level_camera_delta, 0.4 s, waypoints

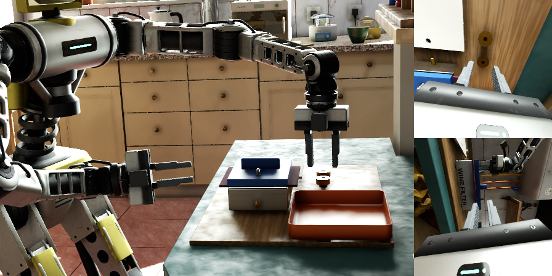R -65 386 1374, 100 -5 1, -5 -98 20, 20. L 229 401 1453, 0 100 0, 95 0 -30, 42. Base. Camera 469, -1 22 97, 100 6 0

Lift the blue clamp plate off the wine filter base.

R500500500500500500500 L459431479500580500500 B500500500
